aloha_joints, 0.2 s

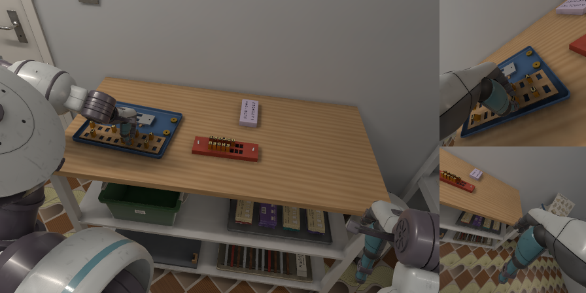R joints 15 65 64 123 81 -100 10, 469 -596 237, 0 0 -100, 100 0 0, 119, tips 21 -13 152, 30 130 154, 6 130 155. L joints 141 56 -115 131 52 -79 100, 658 211 43, 0 0 -100, -95 -32 0, 3, tips 22 -41 153, 24 -75 155, 9 -54 93. Torso joints 303. Base. Camera 20 -418 831, 67 27 -69, 43 -90 6
[2.468, 0.983, -2.012, 2.284, 0.899, -1.378, 1.745, 0.02, 0.022, -0.041, 0.153, 0.024, -0.075, 0.155, 0.009, -0.054, 0.093, 0.256, 1.131, 1.108, 2.145, 1.408, -1.747, 0.176, 1.00, 0.021, -0.013, 0.152, 0.030, 0.130, 0.154, 0.006, 0.130, 0.155, 0.303, 0.000, 0.000, 0.000]

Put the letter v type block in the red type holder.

[2.468, 0.984, -2.012, 2.284, 0.899, -1.377, 1.745, 0.00, 0.023, -0.052, 0.150, 0.026, -0.063, 0.151, 0.009, -0.054, 0.089, 0.256, 1.132, 1.108, 2.146, 1.408, -1.747, 0.176, 1.00, 0.021, -0.013, 0.152, 0.030, 0.130, 0.154, 0.006, 0.130, 0.155, 0.303, 0.000, 0.000, 0.000]
